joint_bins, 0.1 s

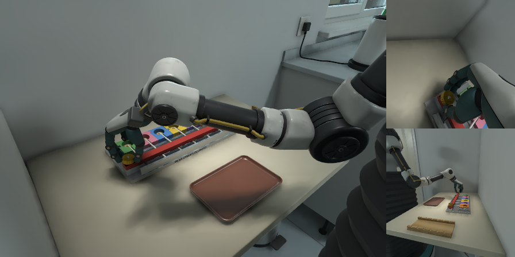R joints 11 13 95 1 -70 21, 504 -342 58, 0 0 -100, 94 -33 0, 25, tips 10 25 124, 24 65 125, 8 67 125, -10 43 56, -22 42 51. Torso joints 426. Base. Camera 373 119 425, -4 -85 -53, -100 3 2

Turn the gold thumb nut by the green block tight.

128 136 132 148 126 108 106 129 125 128 128 132 128 128 130 128 128 127 129 128 126 130 128 128 128 128
